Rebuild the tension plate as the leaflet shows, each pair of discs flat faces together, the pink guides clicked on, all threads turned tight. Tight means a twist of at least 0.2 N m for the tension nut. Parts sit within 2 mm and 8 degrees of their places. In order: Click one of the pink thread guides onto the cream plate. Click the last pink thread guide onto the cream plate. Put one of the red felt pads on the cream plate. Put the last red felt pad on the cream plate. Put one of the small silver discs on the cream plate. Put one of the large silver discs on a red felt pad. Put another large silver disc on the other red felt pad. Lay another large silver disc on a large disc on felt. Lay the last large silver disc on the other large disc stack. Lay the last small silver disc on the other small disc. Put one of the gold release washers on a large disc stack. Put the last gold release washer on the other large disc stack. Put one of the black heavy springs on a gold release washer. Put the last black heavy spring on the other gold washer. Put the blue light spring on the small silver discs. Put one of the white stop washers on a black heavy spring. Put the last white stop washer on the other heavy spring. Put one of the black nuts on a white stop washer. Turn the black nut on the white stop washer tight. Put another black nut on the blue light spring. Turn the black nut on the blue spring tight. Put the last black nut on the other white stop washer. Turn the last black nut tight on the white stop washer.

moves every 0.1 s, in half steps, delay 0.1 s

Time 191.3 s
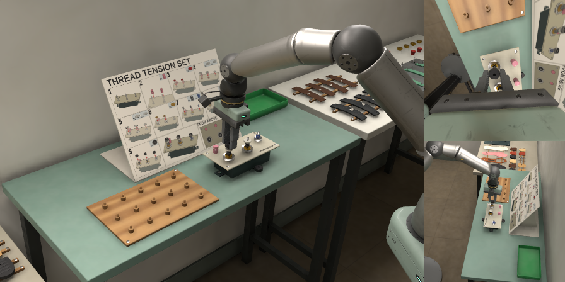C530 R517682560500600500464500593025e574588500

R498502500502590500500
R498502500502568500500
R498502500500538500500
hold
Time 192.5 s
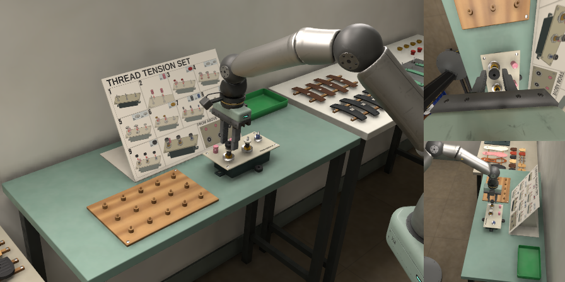C530 R517683560500600500423500563035e576586503

R500500500500388500500
R500500500500388500500
R500500500500388500500
R500500502500388500500
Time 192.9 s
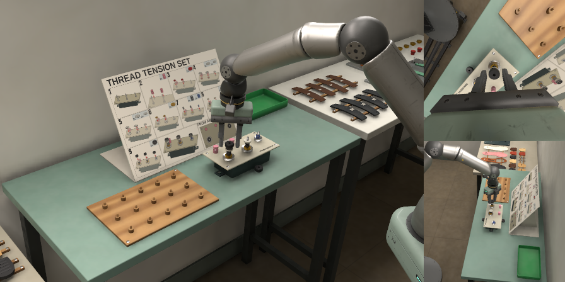C530 R517683560500600500400500493035e579585507

R500500500500388498500
R500500500500388498500
R500500500500388500500
R500498500500388500500
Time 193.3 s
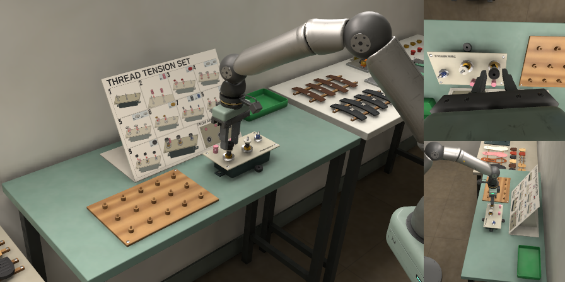C530 R517683560500600500449500414035e584583515

R500500500500388500500
R500500500500388500500
R500500500500388500500
R500500500500388498500
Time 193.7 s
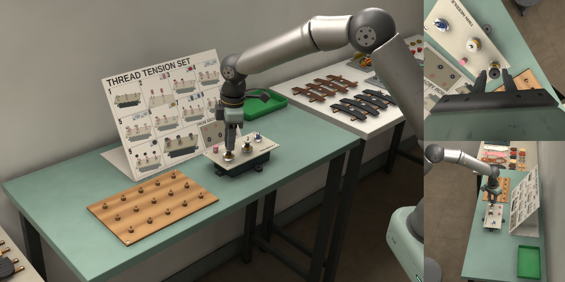C530 R517682560500600500521501402035e587583519

R500502500500388498500
R500500500500388500500
R500500500500392500500
R500500500500408500500
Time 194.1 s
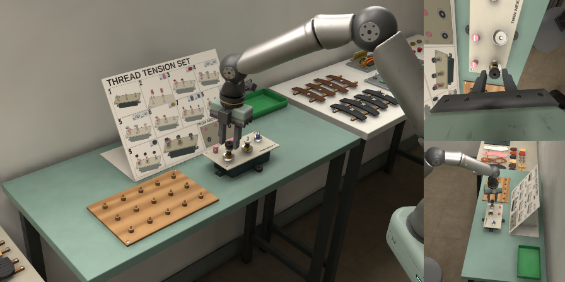C530 R517683560500600500592500461035e590584526

R500500500500428500483
R500500500500460500500
hold
R498500500500498500500
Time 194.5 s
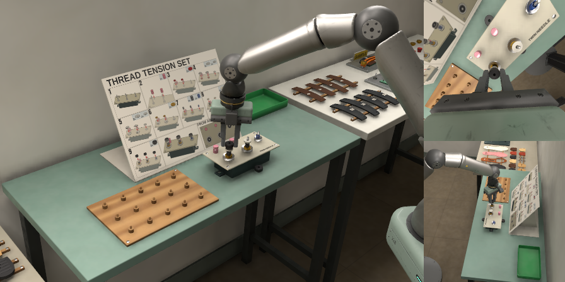C530 R517682560500600500600500494025e592584528

R498500500500504500500
R498500500500530500500
R498500500500560500500
R498502500500586500500
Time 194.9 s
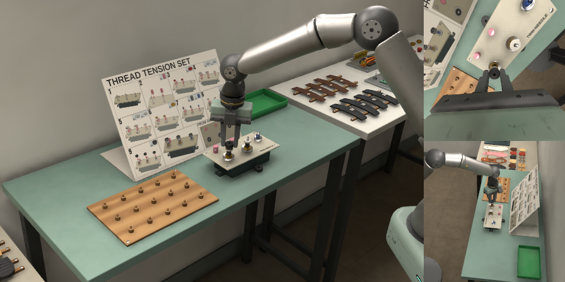C530 R517683560500600500596500473025e591584527

R498502500500604500500
R498502500500612500500
R498502500500616500500
R498502500500616500500
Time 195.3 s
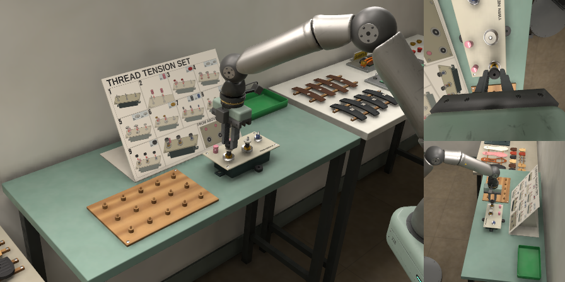C530 R517683560500600500546500411024e588583521

R498502500500614500500
R498502500500614500500
R498502500500616500500
R498502500500616500500
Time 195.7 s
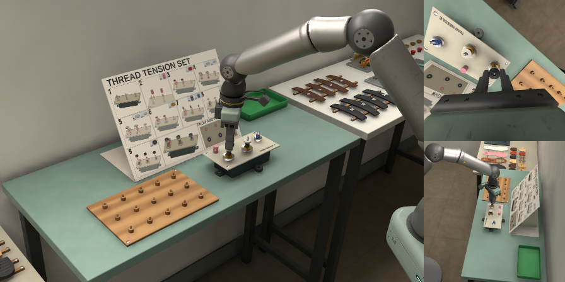C530 R517683560500600500463500407024e584583516

R498502500500616500500
R498502500500616502500
R498502500500614502500
R498502500500614500500
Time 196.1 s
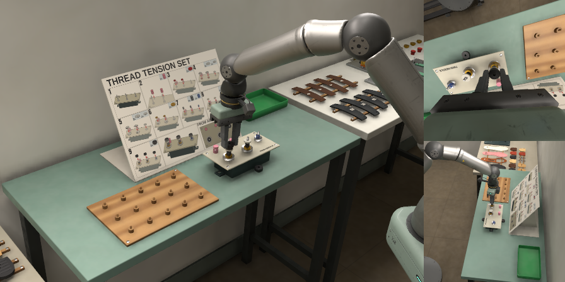C530 R517683560500600500405500467024e581584510

R498502500500614500500
R498502500500614500500
R498502500500614500500
R498502500500614500500
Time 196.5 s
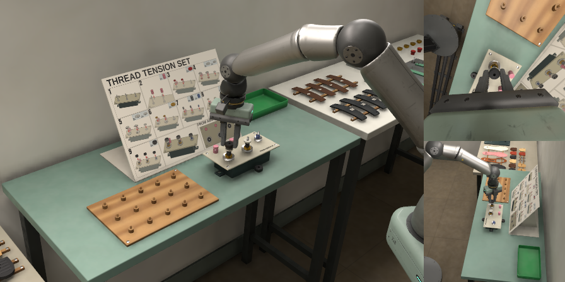C530 R517683560500600500413500550024e577586504

R498502500502614500500
R498502500502614500500
R498502500500612500500
R498502500500596500500
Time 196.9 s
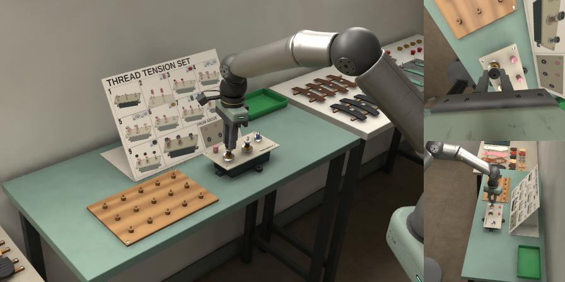C530 R517683560500600500481500598024e572589498

R498500500500574500500
R498500500500542500500
hold
hold
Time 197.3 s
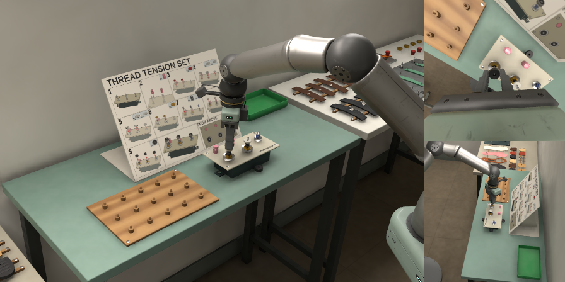C530 R517683560500600500515500599024e571590496

R498500500500472502510
R498500500500440502500
R500500500500416500500
R500500500500398500500
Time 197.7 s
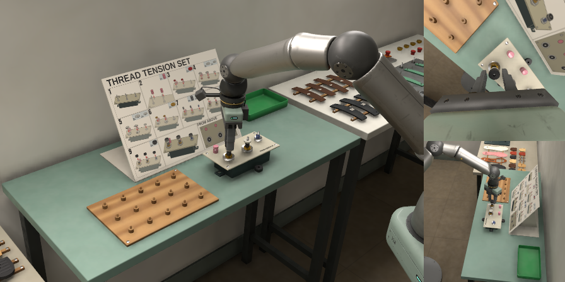C530 R517683560500600500476500597034e573589498

R500500502500390500500
R500500500500388500500
R500500498500388500500
R500500500500388500500
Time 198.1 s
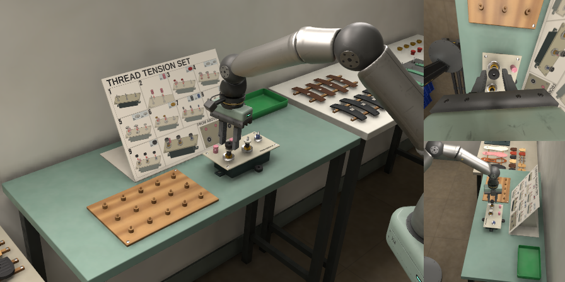C530 R517683560500600500411500546034e577586504

R500500500500388500500
R500498500500390500500
R500500500500390500500
R500502500500388500500
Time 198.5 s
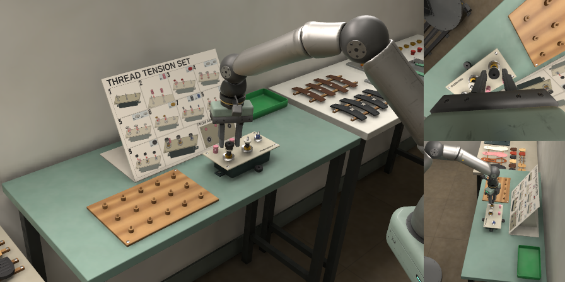C530 R517683560500600500407500463034e581584510

R500500500500388500500
R500498500500388500500
R500500500500388500500
R500500500500388500500
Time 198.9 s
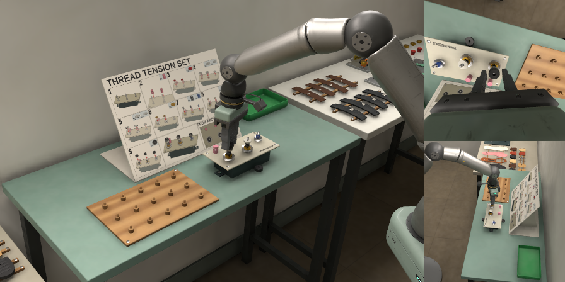C530 R517683560500600500457500409034e584583514

R500500500500390498500
R500500500500390500500
R500502500500388500500
R502500500500388500500
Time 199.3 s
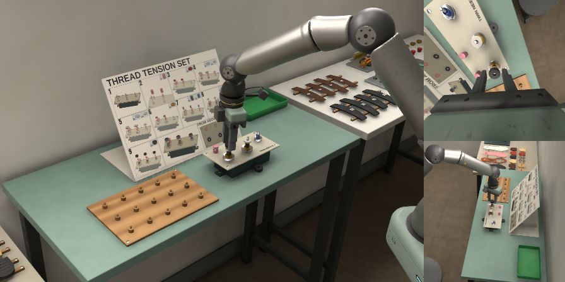C530 R517683560500600500550500413034e588583522

R500500500500388500500
R500500500500392500500
R500500500500408500500
R500500500500430500484
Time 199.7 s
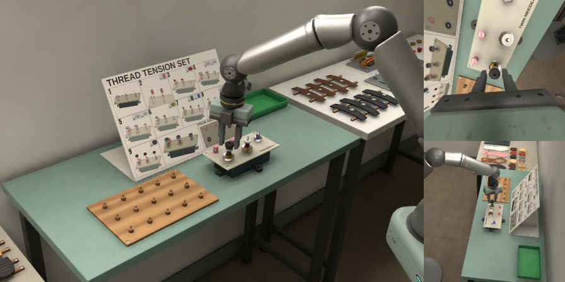C530 R517683560500600500597500475034e591584527

R500500500500460500500
hold
hold
R498500500500506500500
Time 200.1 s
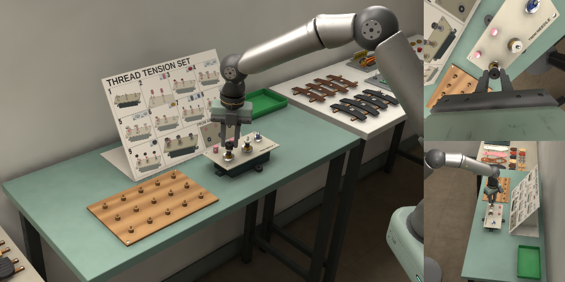C530 R517683560500600500600500492024e592584528

R498500500500528500500
R498500500500558500500
R498500500500586500500e493496485
R498500500500604500500
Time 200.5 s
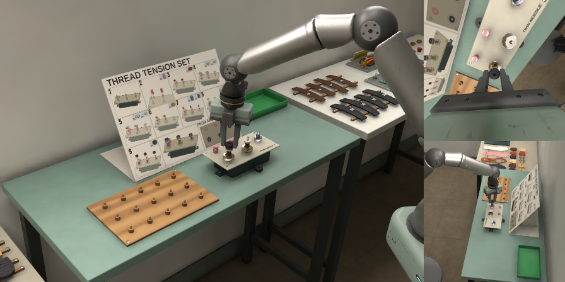C530 R517683560500600500589500454024e590584526

R498500500500612500500
R498500500500614500500
R498500500500614500500
R498500500502614500500
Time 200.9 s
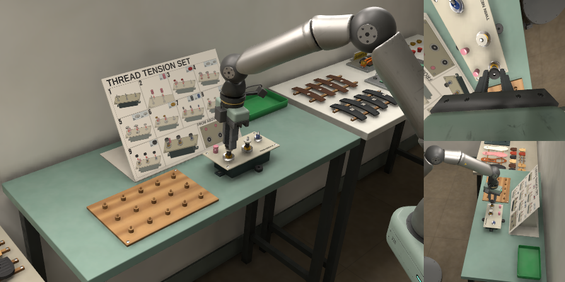C530 R517683560500600500525500403024e587583520

R498500500502614500500
R498500500500614500500
R498500500500614502500
R498500500500614500500
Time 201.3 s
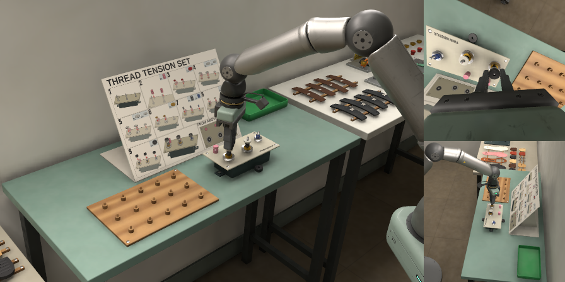C530 R517683560500600500443500418024e584583514

R498500500500614500500
R498500500502612500500
R498500500502612500500
R498500500502612500500
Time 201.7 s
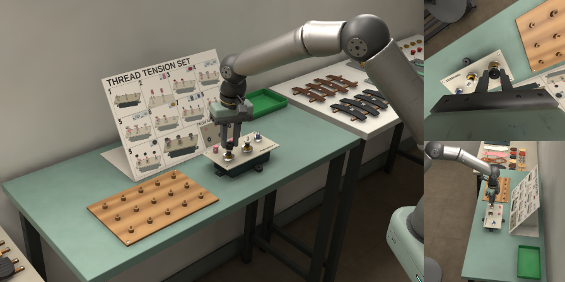C530 R517683560500600500401500489024e580585509

R498500500500614500500
R498500500500612500500
R498500500502612500500
R498500500502612500500
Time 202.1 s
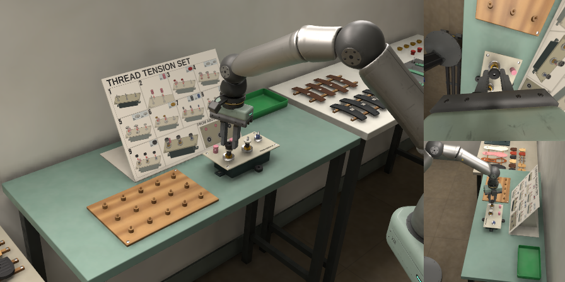C530 R517683560500600500420500560024e577586504

R498500500500612500500
R498500500500610502500
R498500500500594500500
R498500500500572500500
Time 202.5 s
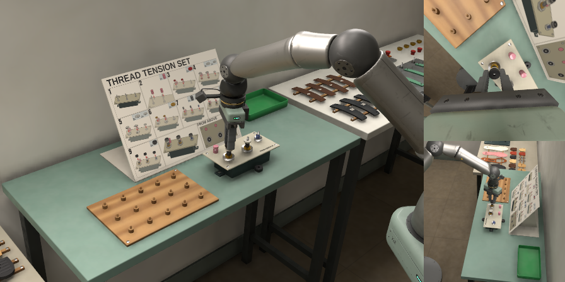C530 R517683560500600500498500600024e572589497

R498500500502540500500
hold
hold
R500500500500472502510
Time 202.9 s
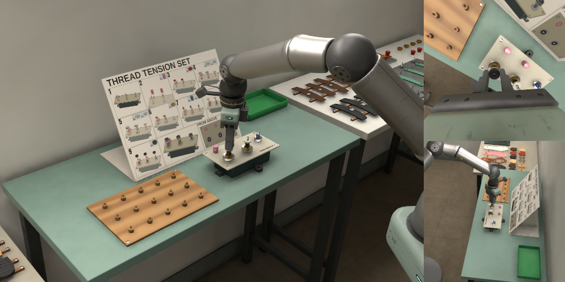C530 R517683560501600500516500599024e571590496

R500500500500440502500
R500500500500414500500
R498500500500396500500
R500500502500390500500
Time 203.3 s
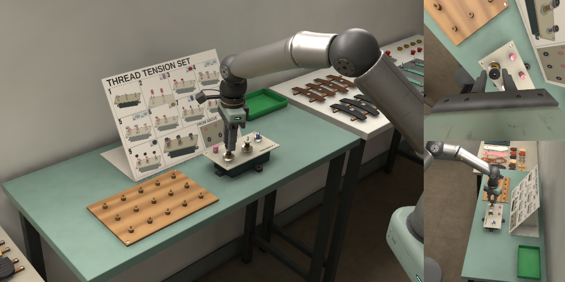C530 R517683560500600500456500590034e574588500

R502500500500390500500
R500500500500390500500
R500500500500388500500
R500500500500388500500
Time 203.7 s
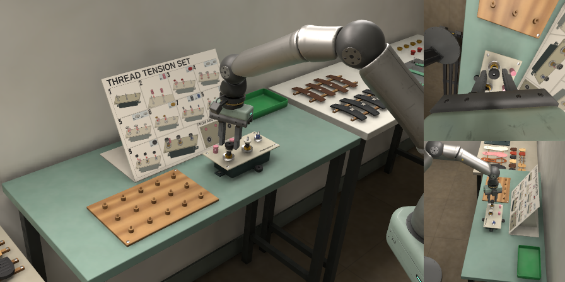C530 R517683560500600500404500527034e578585506

R500500500500390500500
R500500500500390500500
R500500500500388500500
R500500500500388500500
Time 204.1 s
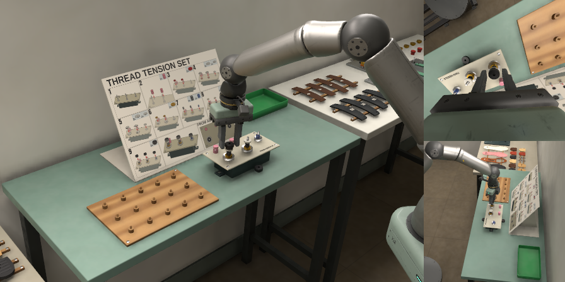C530 R517683560500600500416500445034e582584512

R500500500500390500500
R500500500500390500500
R500500500500390500500
R500500500500390498500
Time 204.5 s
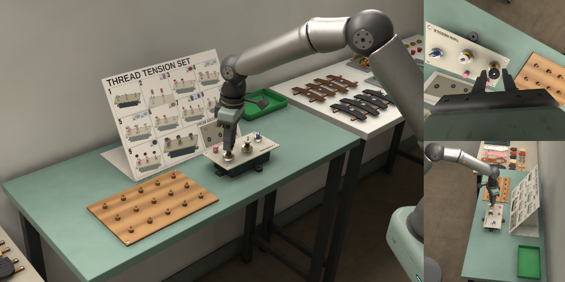C530 R517683560500600500486500401034e585583517

R500500500500388498500
R500500500500388500500
R500500500500390500500
R500500500500390500500
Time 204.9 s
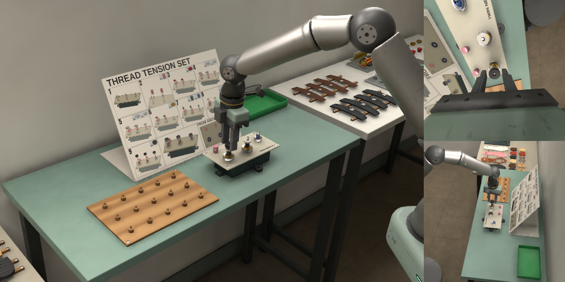C530 R517683560500600500565500424034e588584523

R500500500500392500500
R502500502500408500500
R500500500500430500484
R500500500500460500500
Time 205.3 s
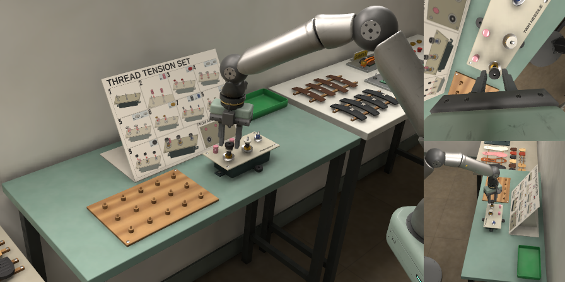C530 R517683560500600500599500483034e591584528

hold
hold
R500500500500500500500
hold
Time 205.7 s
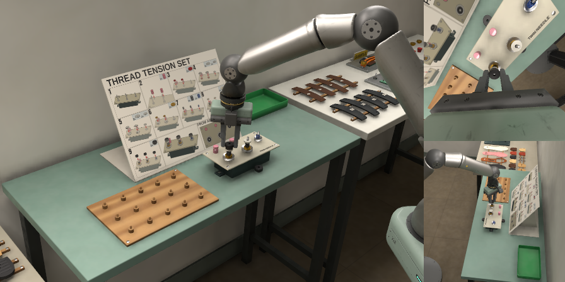C530 R517683560500600500599500489024e592584528

R498500500500506500500
R498500500500528500500
R498500500500556500500
R498500500500584500500
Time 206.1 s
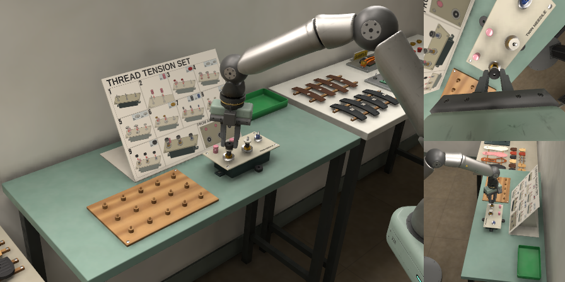C530 R517683560500600500595500468024e591584527

R498500500500604500500
R498500500500612500500
R498500500500612500500
R498500500500612500500
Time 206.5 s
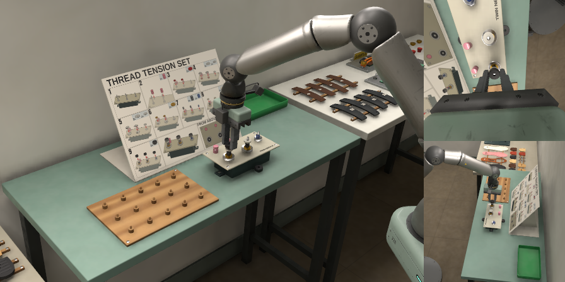C530 R517683560500600500543500410024e587583521

R498500500500612500500
R498500500500612500500
R498500500500614500500
R498500500500614500500
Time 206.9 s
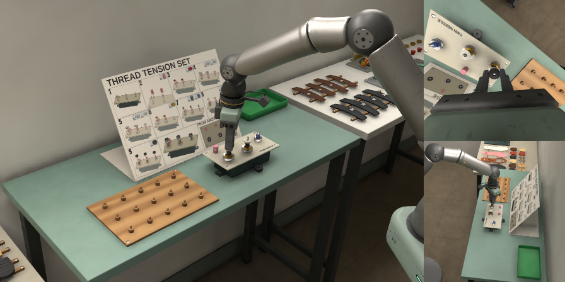C530 R517683560500600500460500408024e584583515

R498500500500614500500
R498500500500612500500
R498500500500612500500
R498500500500612500500
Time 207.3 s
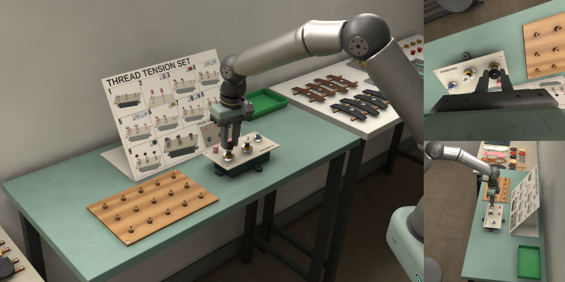C530 R517683560500600500405500469024e580584510

R498500500502614500500
R498500500502612500500
R498500500500612500500
R498500500500612500500
